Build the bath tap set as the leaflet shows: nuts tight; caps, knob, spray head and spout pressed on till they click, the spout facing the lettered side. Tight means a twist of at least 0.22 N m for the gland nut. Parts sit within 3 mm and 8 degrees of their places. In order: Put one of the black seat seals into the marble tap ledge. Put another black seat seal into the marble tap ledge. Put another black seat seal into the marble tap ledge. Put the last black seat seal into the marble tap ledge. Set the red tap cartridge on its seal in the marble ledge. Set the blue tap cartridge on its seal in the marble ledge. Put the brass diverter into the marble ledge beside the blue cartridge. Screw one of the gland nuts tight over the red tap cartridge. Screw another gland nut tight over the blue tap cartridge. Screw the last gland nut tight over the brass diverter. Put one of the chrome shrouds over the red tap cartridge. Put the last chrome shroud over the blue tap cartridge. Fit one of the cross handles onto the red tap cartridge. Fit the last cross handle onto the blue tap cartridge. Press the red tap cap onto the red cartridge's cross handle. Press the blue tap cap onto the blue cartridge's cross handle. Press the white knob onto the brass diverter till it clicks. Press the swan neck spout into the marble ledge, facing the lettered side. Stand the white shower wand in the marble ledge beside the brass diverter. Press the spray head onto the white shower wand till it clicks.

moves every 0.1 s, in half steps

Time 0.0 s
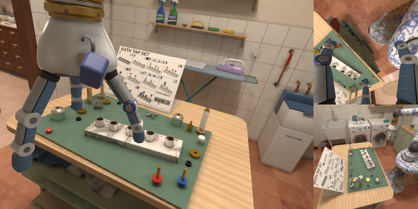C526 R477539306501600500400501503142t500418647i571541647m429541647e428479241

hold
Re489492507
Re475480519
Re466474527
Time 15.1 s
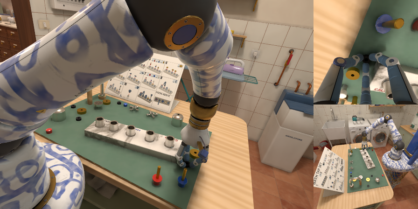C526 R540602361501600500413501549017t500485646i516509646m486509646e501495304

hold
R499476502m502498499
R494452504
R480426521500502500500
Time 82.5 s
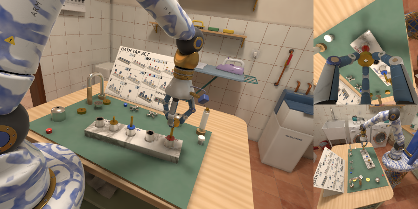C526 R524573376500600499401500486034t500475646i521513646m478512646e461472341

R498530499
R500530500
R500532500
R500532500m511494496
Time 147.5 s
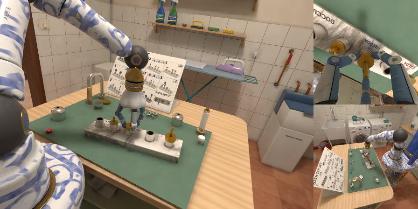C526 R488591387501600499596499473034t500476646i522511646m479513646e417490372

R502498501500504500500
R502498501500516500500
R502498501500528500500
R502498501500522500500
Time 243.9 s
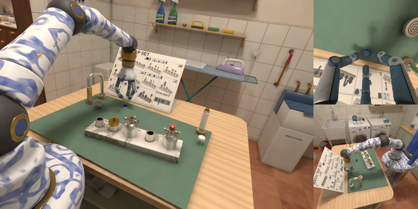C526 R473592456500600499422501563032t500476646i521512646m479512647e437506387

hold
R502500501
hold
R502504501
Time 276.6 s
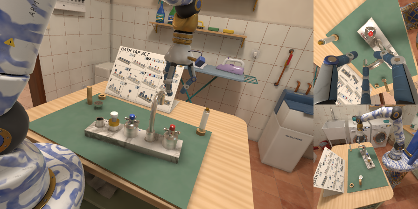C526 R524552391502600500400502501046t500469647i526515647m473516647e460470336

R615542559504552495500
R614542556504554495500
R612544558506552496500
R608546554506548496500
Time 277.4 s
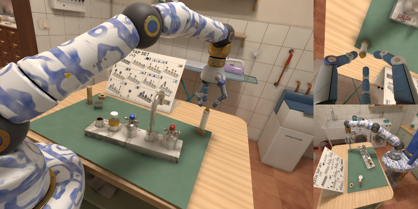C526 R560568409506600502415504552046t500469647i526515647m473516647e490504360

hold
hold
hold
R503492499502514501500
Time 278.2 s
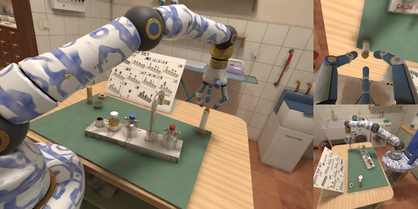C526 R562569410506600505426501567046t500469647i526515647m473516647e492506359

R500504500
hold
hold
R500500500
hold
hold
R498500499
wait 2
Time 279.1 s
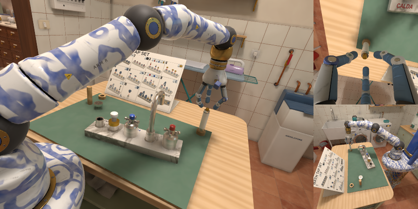C526 R562569410506600505426501567046t500469647i526515647m473516647e491505359

hold
R502520501
R502542501
R504558501
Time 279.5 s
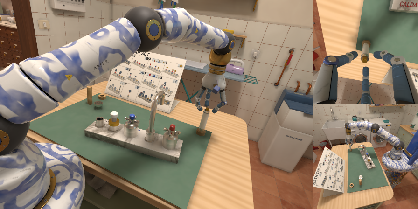C526 R562575410506600505426501567046t500469647i526515647m473516647e492506360

R503562503
R503564503
R503562503
R501554503e506520513
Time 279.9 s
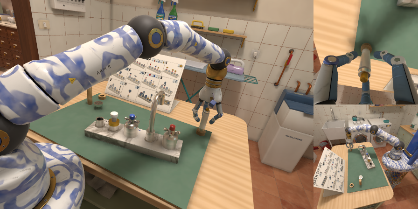C526 R562588410505600505426501567046t500469647i526515647m473516647e493510361

R501540503502500501500e503516511
R500524500
hold
R500500500
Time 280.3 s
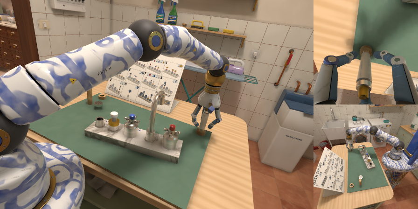C526 R562593410505600505426500567046t500469647i526515647m473516647e493512362

Rt500503500i497498500m503498500
Rt500505500i495497500m505497500
hold
Rt500505500i495497500m505497500
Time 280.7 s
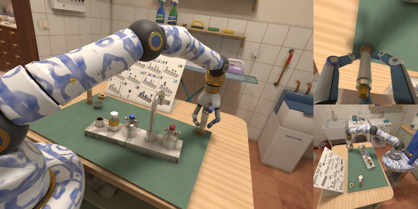C526 R562593411505600505426500567036t500474647i522513647m478513647e493512362

Rt500505500i495497500m505497500
Rt500505500i495497500m505497500
Rt500505500i495497500m505497500
Rt500505500i495497499m505497499
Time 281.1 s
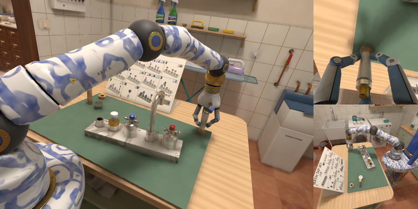C526 R562593411505600505426500567024t500480647i517510647m483510647e493512362

Rt500505500i495497499m505497499
Rt500503499i495497498m505497498
Rt500506497i490495495m510494495
Rt500510495i486492492m515491492
Rt500511495i486492492
hold
Rt500510495
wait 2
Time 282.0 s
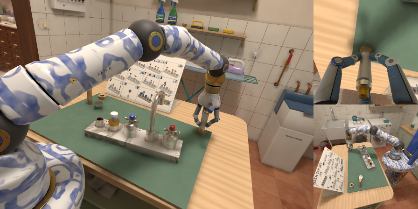C526 R562593411505600505426500567021t500481646i515509646m484509647e493512362

R500492500t500512494i485491491m516491491
R500484500i484491491
R500468500m516490490
R494452500
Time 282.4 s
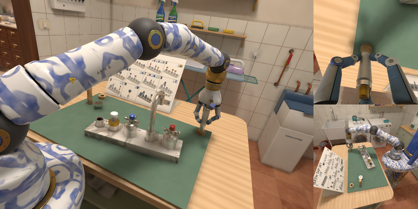C526 R563588411505600505426500567021t500481646i515509646m484509646e493511362

R469438505
R437432511500498500500
R410438517500496500500
R394448520497494501500
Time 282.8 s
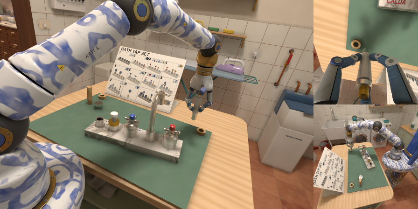C526 R549576413506600506425500566021t500481646i515508646m484509646e484498361

R386454520497494501500
R384458521500494500500
R381462516500494500500
R379466511499494502500
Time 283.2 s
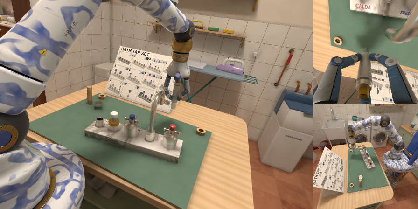C526 R525567417506600506422501562021t500481646i515508646m484509646e468483357

R379470503499494502500
R378476494499492502500
R378482485499492502500
R377488477499492502500
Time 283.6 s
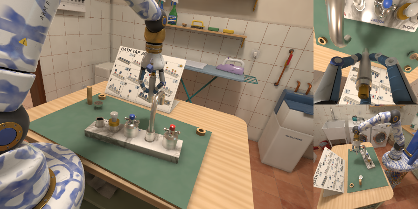C526 R499563415506600507419501558021t500481646i515508646m484509646e454473348

R380496467499494502500
R383502458497494501500
R385508452497494501500
R387510448499494502500m516491492
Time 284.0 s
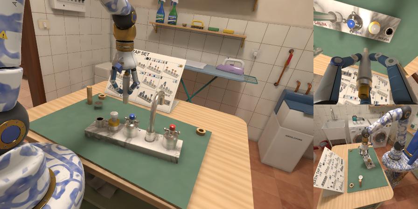C526 R475564406506600507416501555021t500481646i515508646m484509646e443466335

R394514451499496502500
R406518454499496502500
R429522466
R452524478497498501500
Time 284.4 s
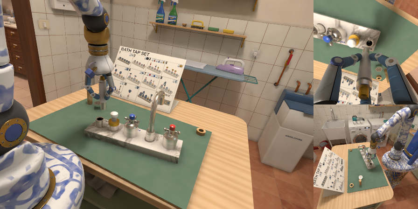C526 R458568397505600508415500553021t500481646i515509646m484509647e438463324

R476518490
hold
hold
hold
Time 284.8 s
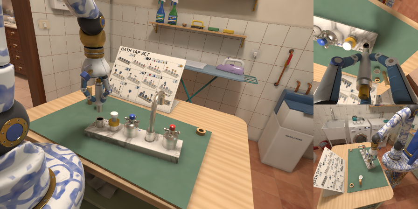C526 R456569396505600507415501552021t500481646i515509646m484509647e437463324

R501514498499500502500
R501530498
R501536498499500502500
R501530498
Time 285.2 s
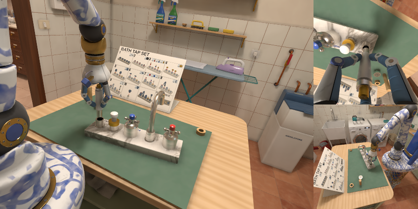C526 R456574396504600506415500552021t500481646i515509646m484509647e438464328

R501528498
R500526500
R500524500
R500522500
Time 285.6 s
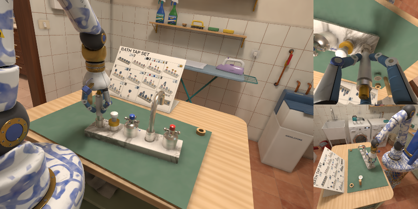C526 R456581396504600506415500552021t500481646i515509646m484509647e439465331

hold
R500504500
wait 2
Rt500509496i488493494m512493494
Rt500503499i496498498m504497498
Rt500499500i501500500m499500500
Rt500499500i501501500m499501500
Rt500498500i501501500m499501500
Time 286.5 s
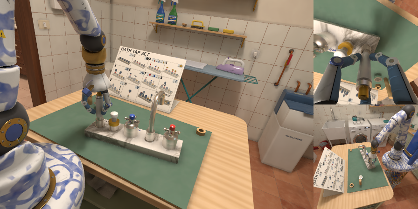C526 R456582396504600507415500552025t500479646i517509647m482510647e439465332

Rt500498500i502501500m498501500
Rt500494500i506504500m494503500
Rt500493500i507504500m494504500
Rt500496500
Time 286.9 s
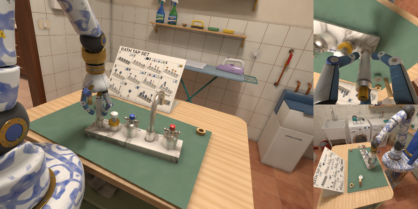C526 R456582396504600507415500552035t500474646i521512647m478513647e439465333

Rt500498500
hold
hold
R499478497
R499452497
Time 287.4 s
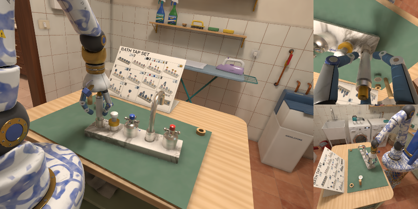C526 R456582396504600506415500552040t500472646i524514647m476514647e439465331

R497420495
R497402497t500498500i502501500m498501500
R492396512
R484410535497500501500t500498500i502501500m498501500
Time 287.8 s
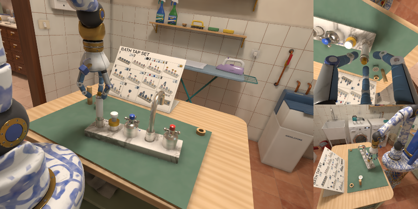C526 R455565395504600507415500552042t500471646i525514647m475515647e436463320

R478468568495500503500t500496500i504502500m496502500
R473526594495500503500t500497500i502501500m498501500
R473564609495500503500t500495500i505503500m495502500
R473572607497500503500e506540624
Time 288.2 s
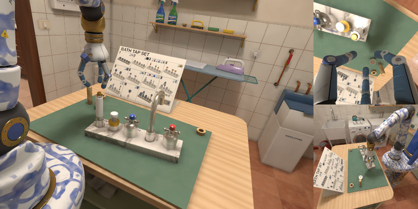C526 R450563413503600503415501553050t500467646i528516647m472517647e438466337

R473574603497500503500t500497500
R473576603
R475576597499500502500
R478572585
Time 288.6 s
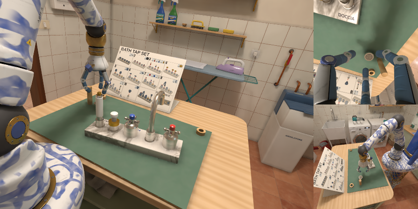C526 R444578433501600500415501553056t500464646i531518647m469518647e438478361

R481562563
R487550540502500501500
R494530519
R500512506
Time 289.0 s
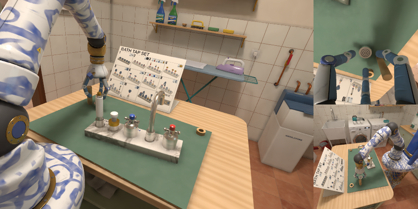C526 R441588442500600499415501553056t500464646i531518647m469518647e438486371

hold
hold
R502524501
R502548501500502500500
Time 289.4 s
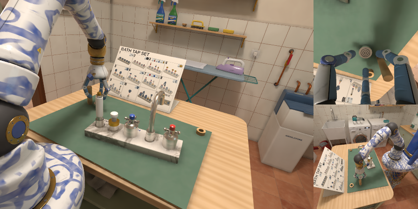C526 R441590443500600500415500553056t500464646i531518647m469518647e438487372

R503556499
R503546499
R501528498
hold
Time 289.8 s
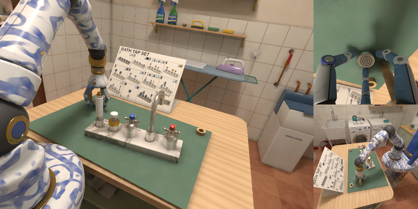C526 R442600443500600500416500554056t500464646i531518647m469518647e439491375

hold
R500500500t500502500i497499500m504498499
Rt500505500i495497500m505497499
Rm505497500
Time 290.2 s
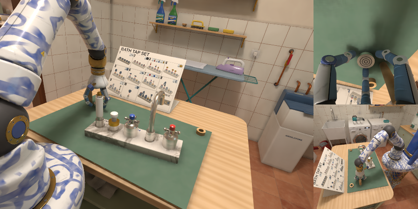C526 R441600443500600500416500554054t500465646i530518647m470517647e438491376

Rt500505500i496497500m504498500
Rt500505500i495497500m504498500
Rt500505500m505498500
Rt500505500i495498500m504498500
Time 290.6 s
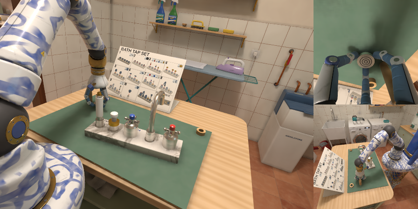C526 R441600443500600500416500554040t500472647i525514647m476514647e438491376

Rt500499500i500500499m504498500
Rt500502499i496497498m503498499
Rt500506498i491495497m507496497
Rt500507498i491495497
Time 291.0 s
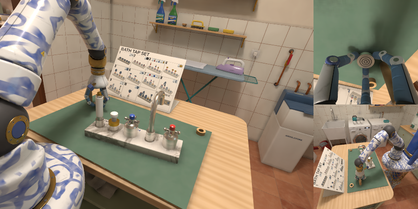C526 R441600443500600500416500554038t500472647i524513646m477513647e438491376

Rt500507498m507496497
hold
hold
R501476498t500510497i487493495m512493495
R502452492t500513495i483490492m516491492
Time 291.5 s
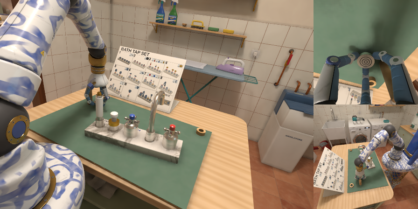C526 R441597443500600500416500554037t500473646i523514646m477513646e438490375

R509428473t500514495m517490492
R514416452i483489492
R521410431t500514494i482489491m518490491
R524410420498498499500t500516493i480488490m520489490
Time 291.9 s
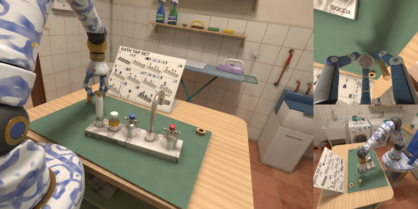C526 R445580432500600501415500553036t500474646i523513646m478513646e439479362

R527412412t500518492i477486488m522487488
R525412411t500519492i476486487m523487487
R527412410
R527414412
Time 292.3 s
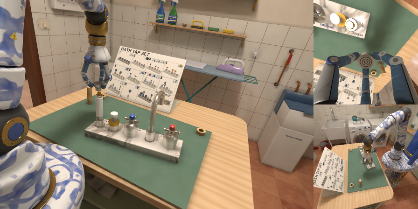C526 R451562414501600501415500553036t500474646i523513646m478513646e439468342

R526418414
R522428419
R520452433497498501500
R514474450
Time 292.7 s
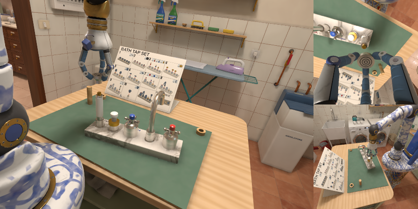C526 R455550400501600501415500552036t500474646i523513646m478513646e437463323

R509490473
hold
hold
R500500500
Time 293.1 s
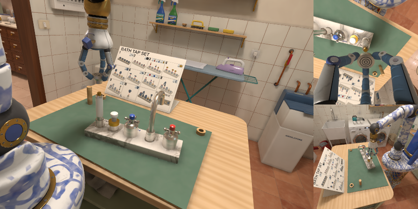C526 R456549396500600500415500552036t500474646i523513646m478513646e437463320

R501502498
R501516498
R501532498
R501536498498500499500
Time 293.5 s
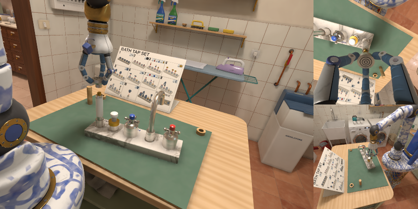C526 R456553396500600500415500552036t500474646i523513646m478513646e437463321

R501532498
R500526500
R500518500
R500514500
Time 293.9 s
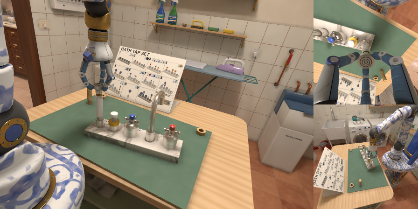C526 R456558396501600499415501552036t500474646i523513646m478513646e437463323

R500514500
R500518500
R500520500
R500522500
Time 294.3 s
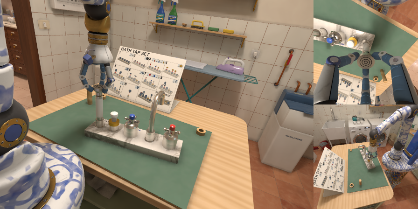C526 R456560396501600500415501552036t500474646i523513646m478513645e438463324

R501524498
R501518498
hold
R500510500
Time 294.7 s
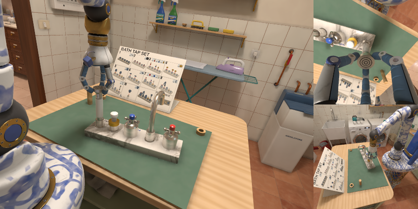C526 R456561396501600500415501552035t500474646i522513646m478513645e438463325

R500504500
R500500500
R500496500
R500496500
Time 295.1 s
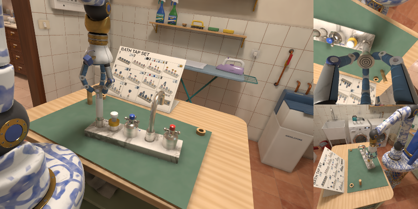C526 R456560396501600499415501552036t500474646i522513646m478513645e438463324

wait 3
Rt500509497i487493495m512493495
Rt500499500i499500500m501500500
Ri501500500m499500500
Rt500499500i501501500m499501500
Rt500499500i501501500m499501500
Rt500498500i502501500m498501500
Rt500493500i506503500m494503500
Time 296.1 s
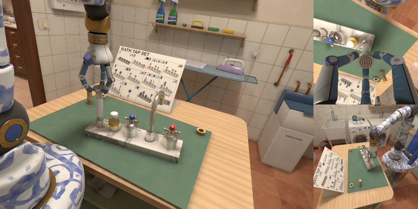C526 R456560396501600499415501552043t500471646i525515647m475514646e438463324

Rt500494500
Ri504502500
hold
hold
hold
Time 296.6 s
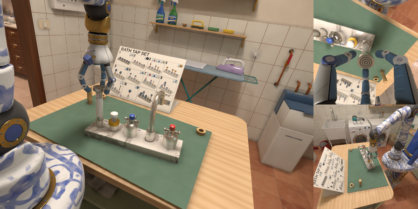C526 R456560396501600499415501552054t500465646i530517647m470517646e438463324

R500478500
R499452502t500497500i503501500m497502500
R504426514t500491500i507504500m492505500
R509410530500500500500t500497500i502501500m498502500
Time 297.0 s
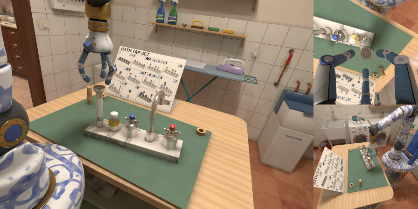C526 R457548398501600500415501552063t500460647i534519647m466520646e437463322

R514406549t500494500i505503500m495503500
R514414555t500498500i503502500m498501500
R513440551t500492500i507505500m493504500
R512466540t500488500i511506500m489506500
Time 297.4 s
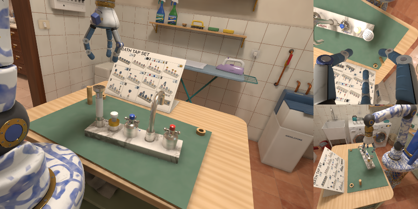C526 R459533408501600499415501552074t500455647i539523647m461522646e439464328

R507486523t500484500i514508500m485508500
Rt500485500i514508500m486508500
Rt500490500
hold
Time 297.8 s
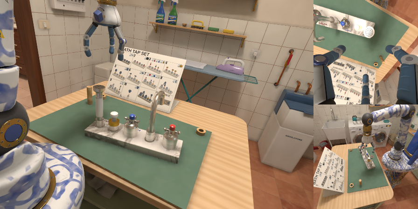C526 R460532410501600499415501552108t500438647i553531647m447531646e439465331

hold
hold
hold
hold
